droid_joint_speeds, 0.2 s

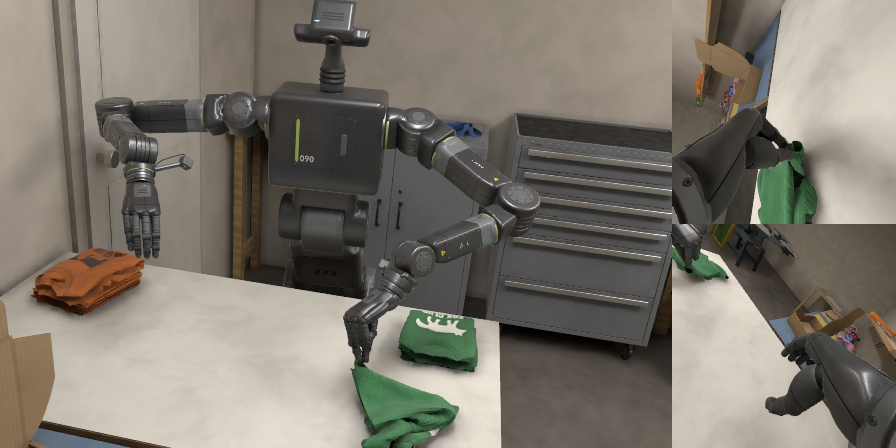R joints 32 84 -34 124 71 -44 18, 427 -311 983, 16 7 -98, 89 42 17, 69, tips 15 5 124, 21 89 125, 4 89 125, -13 90 122, -27 91 108. L joints 63 50 -81 100 58 -37 -12, 522 164 844, 32 10 -94, -46 88 -6, 0, tips 14 -41 126, 16 -53 126, 6 -45 63, -10 -43 56, -22 -41 51. Torso joints 311. Base. Camera 1689 217 1590, -92 -10 -37, -13 99 7

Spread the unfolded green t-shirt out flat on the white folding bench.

[0.00, 0.00, 0.00, 0.00, 0.00, 0.00, 0.00, 0.28, 0.000, 0.000, 0.000, 0.000, 0.000, 0.000, 0.000, 0.000, 0.000, 0.000, 0.000, 0.000, 0.000, 0.000, 0.000, 0.09, 0.06, 0.12, 0.15, 0.27, -0.02, 0.02, 1.00, 0.000, 0.000, 0.000, 0.000, 0.000, 0.000, 0.000, 0.000, 0.000, 0.000, 0.000, 0.000, 0.000, 0.000, 0.000, 0.000, 0.000, 0.000, 0.00]
